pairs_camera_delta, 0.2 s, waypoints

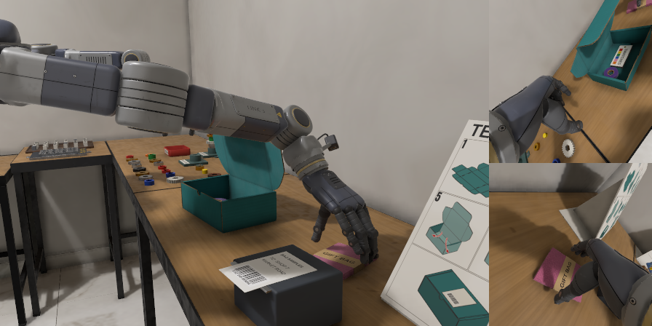R 179 148 760, 2 98 19, 69 12 -71, 96, tips 15 -12 123, 21 106 124, 4 106 126, -12 107 122, -28 105 102. L -195 -92 1229, 3 98 19, -100 2 5, 42, tips 15 -8 124, 15 -85 125, 6 -43 74, -10 -40 66, -21 -39 60. Base. Camera 1095, -3 -98 -20

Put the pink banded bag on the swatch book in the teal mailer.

R: position x=+1 y=+19 z=+4 rotation rx=+0.1 ry=+0.0 rz=-0.2 grip=-1 thumb thumb_x=+0 thumb_y=+0 thumb_z=+0 index index_x=+0 index_y=+0 index_z=+0 middle middle_x=+0 middle_y=+0 middle_z=+0 little little_x=+0 little_y=-1 little_z=+0 | L: position x=+0 y=+0 z=+0 grip=+1 thumb thumb_x=+0 thumb_y=+0 thumb_z=+0 index index_x=+0 index_y=+0 index_z=+0 middle middle_x=+0 middle_y=+0 middle_z=-1 ring ring_x=+0 ring_y=+0 ring_z=+0 little little_x=+0 little_y=+0 little_z=+0 | base forward=+0 left=+0 turn_left=+0.0
